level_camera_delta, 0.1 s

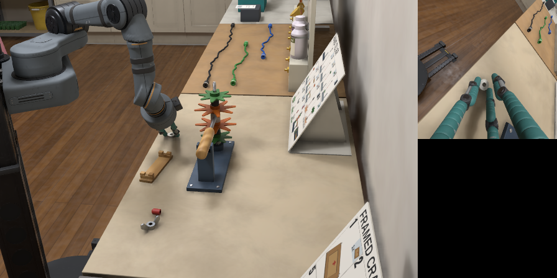R -157 766 1551, 13 72 68, 14 -69 71, 32. Base. Camera 792, -2 46 89, 100 4 0

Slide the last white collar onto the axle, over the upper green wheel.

R502478496500502500498 B500500500
